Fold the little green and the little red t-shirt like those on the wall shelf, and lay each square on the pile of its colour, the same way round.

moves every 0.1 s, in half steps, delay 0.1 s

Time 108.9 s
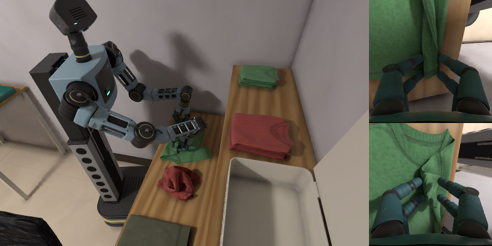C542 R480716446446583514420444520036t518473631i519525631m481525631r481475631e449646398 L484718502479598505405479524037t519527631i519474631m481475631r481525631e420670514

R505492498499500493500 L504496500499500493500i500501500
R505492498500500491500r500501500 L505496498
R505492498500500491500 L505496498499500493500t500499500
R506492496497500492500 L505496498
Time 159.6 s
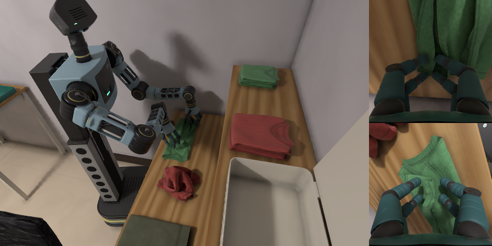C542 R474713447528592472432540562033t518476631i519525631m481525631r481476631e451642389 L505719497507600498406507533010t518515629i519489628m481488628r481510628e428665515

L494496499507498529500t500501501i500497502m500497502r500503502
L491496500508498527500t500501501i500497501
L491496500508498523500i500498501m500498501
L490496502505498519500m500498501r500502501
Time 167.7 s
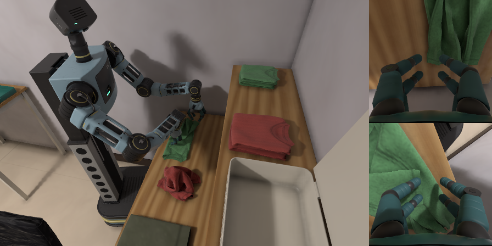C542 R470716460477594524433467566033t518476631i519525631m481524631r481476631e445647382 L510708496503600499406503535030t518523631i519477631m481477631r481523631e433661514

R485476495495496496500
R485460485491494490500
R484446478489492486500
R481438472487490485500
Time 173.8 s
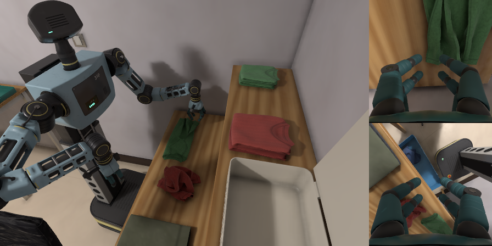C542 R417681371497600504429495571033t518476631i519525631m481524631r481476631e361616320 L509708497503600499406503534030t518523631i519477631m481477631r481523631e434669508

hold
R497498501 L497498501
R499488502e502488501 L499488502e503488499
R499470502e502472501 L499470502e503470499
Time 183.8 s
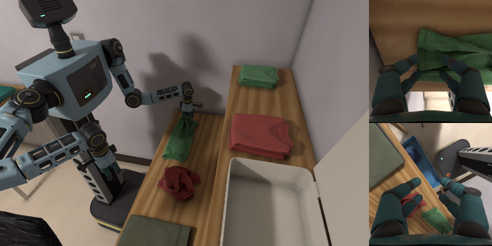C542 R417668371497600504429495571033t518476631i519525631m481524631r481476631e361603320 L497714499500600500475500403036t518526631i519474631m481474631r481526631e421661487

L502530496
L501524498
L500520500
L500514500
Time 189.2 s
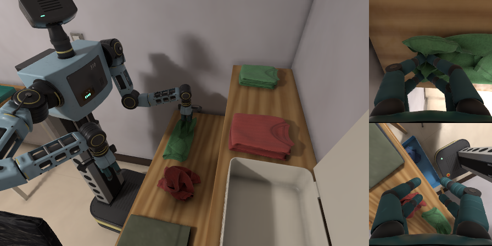C542 R417668371497600504429495571033t518476631i519525631m481524631r481476631e361603320 L495708489501600507475507403000t518500631i519484631m481483629r481498628e418661486

Le510508602
L498500504498500499500e517500616
Le522490621
Le529480619
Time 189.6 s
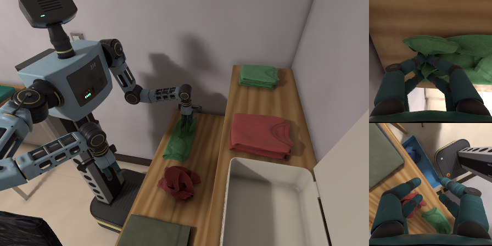C542 R417668371497600504429495571033t518476631i519525631m481524631r481476631e361603320 L495708490502600507475508403000t518500631i519484631m481483629r481498628e420662504

Le537470616
Le544460610
Le549450602
L497500503e553440593
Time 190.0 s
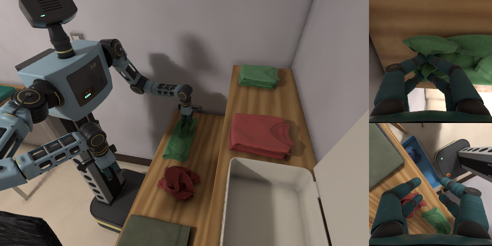C542 R417668371497600504429495571033t518476631i519525631m481524631r481476631e361603320 L495708489503600508475508403000t518500631i519484631m481483629r481498628e427656522

Le557432584
Le560426574
Le560422563
Le558420551
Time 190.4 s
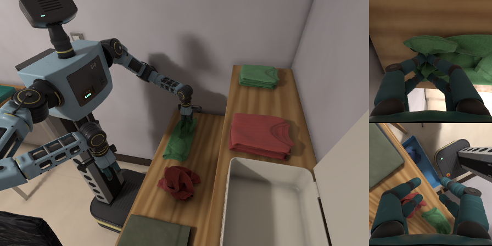C542 R417668371497600504429495571033t518476631i519525631m481524631r481476631e361603320 L495708489502600508475508404000t519500631i519484631m481482629r481498628e435646534

L498500499500500500500
L497504501500500500500
hold
hold
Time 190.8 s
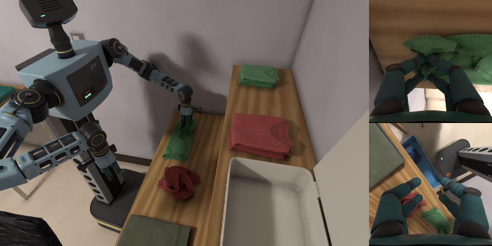C542 R417668371497600504429495571033t518476631i519525631m481524631r481476631e361603320 L495709489502600507475508403000t519500630i519484631m481482629r481498628e435646534

hold
hold
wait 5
Le490516487
L500498500e476534470
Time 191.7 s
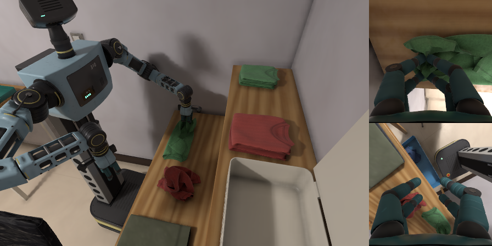C542 R417668371497600504429495571033t518476631i519525631m481524631r481476631e361603320 L495709489502600507475508403000t519500630i519484631m481482629r481498628e435647534

Le463546454
Le459550443
Le463542445
L497502503
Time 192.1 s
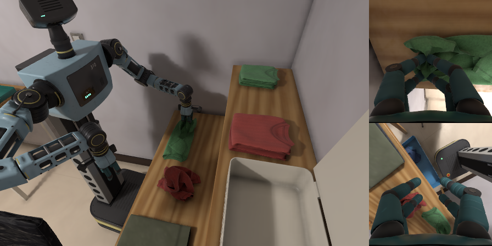C542 R417668371497600504429495571033t518476631i519525631m481524631r481476631e361603320 L495708489502600507475507403000t519500630i519484631m481482629r481498628e429654526

hold
hold
hold
hold
hold
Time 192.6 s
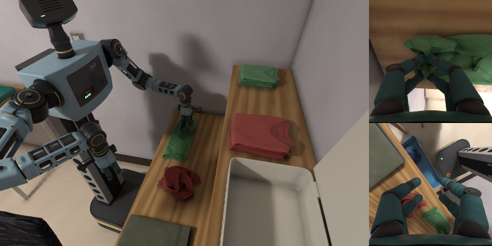C542 R417668371497600504429495571033t518476631i519525631m481524631r481476631e361603320 L495709489502600507475508403000t519500630i519484631m481482629r481498628e427656524

L497498501
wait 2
L496496498498500499500
L495490496497500497500
L493482491496500494500
L493474486494500493500
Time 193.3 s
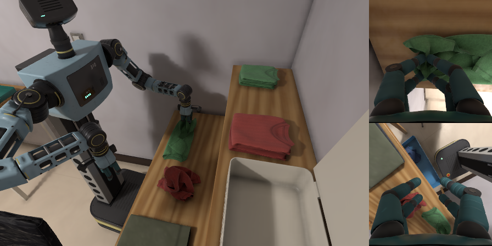C542 R417668371497600504429495571033t518476631i519525631m481524631r481476631e361603320 L494707488504600506475507403000t519500630i519484631m481482629r481498628e426656524

L491468481495500491500
L489466476493500491500
L486466472494500489500
L487466470492500488500
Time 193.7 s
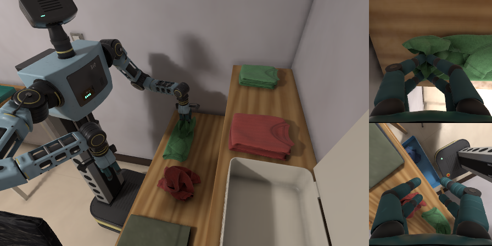C542 R417668371497600504429495571033t518476631i519525631m481524631r481476631e361603320 L493702484510599503475505403000t519500630i519484631m481482629r481498628e424656525

L485472469494500489500
L486478468495500491500
L485484463497500492500
L485488459499500493500
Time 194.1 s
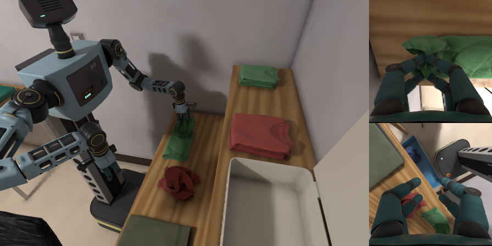C542 R417668371497600504429495571033t518476631i519525631m481524631r481476631e361603320 L491698478516599500476504403000t518500630i519484631m481482629r481498628e422657524

L483490453499500493500
L483492449499500493500
L481494444501500494500
L482494442501500494500
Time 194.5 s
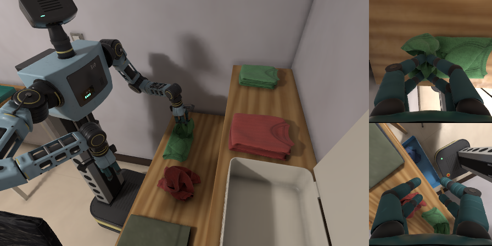C542 R417668371497600504429495571033t518476631i519525631m481524631r481476631e361603320 L488697470520598500476505403000t518500630i519484631m481482629r481498628e422659519

L482496446501500494500
L484496452
L485496463502500496500
L490498474
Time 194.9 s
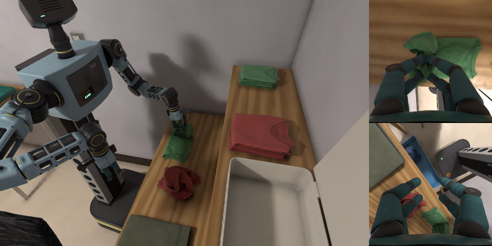C542 R417668371497600504429495571033t518476631i519525631m481524631r481476631e361603320 L486696461522597501476506403000t518500630i519484631m481482629r481498628e422660514

L493498486
hold
hold
hold
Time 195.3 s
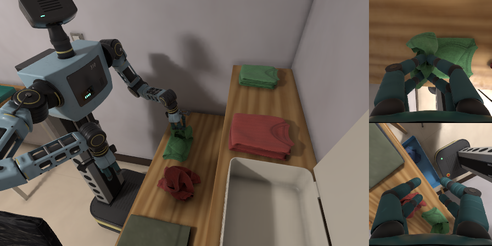C542 R417668371497600504429495571033t518476631i519525631m481524631r481476631e361603320 L485696459523597501476507403000t518500630i519484631m481482629r481498628e422661513

hold
hold
hold
hold
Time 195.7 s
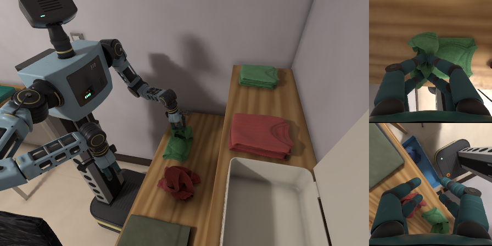C542 R417668371497600504429495571033t518476631i519525631m481524631r481476631e361603320 L485696459523597501476507403000t518500630i519484631m481482629r481498628e422661513

hold
hold
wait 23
L499502497503500499500
L496506494505500498500
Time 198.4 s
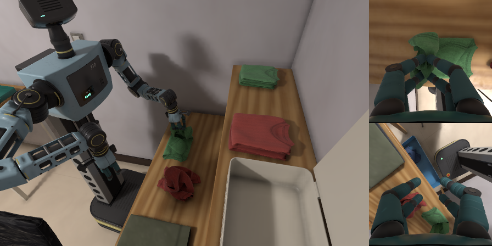C542 R417668371497600504429495571033t518476631i519525631m481524631r481476631e361603320 L485696459523597502476507403000t518500630i519484631m481482629r481498628e422661513

L495510487511498496500
L493514482515498496500
L491518474519498495500
L489522471522498494500
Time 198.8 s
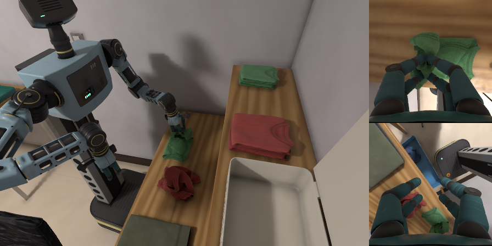C542 R417668371497600504429495571033t518476631i519525631m481524631r481476631e361603320 L485698456525596509477515404000t518500630i519484631m481482629r481497628e423661509

L488524468525498493500
L488526468527498494500
L489524469527498494500
L490522474524496495500
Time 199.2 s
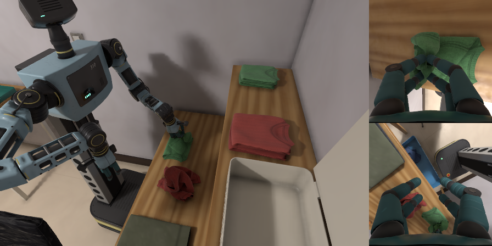C542 R417668371497600504429495571033t518476631i519525631m481524631r481476631e361603320 L483703451527593524479531407000t518500630i519484631m481482629r481497628e426661501

L493514482515498496500
hold
hold
hold
